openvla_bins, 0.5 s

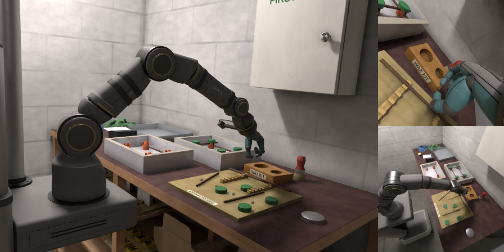R 229 113 1125, 3 99 14, 78 -11 61, 9, tips 14 24 90, 15 54 92, 5 36 62. Camera 1199, 6 -98 -17

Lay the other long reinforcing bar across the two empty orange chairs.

130 145 128 128 128 128 28 128 128 128 128 128 128 128 128 128
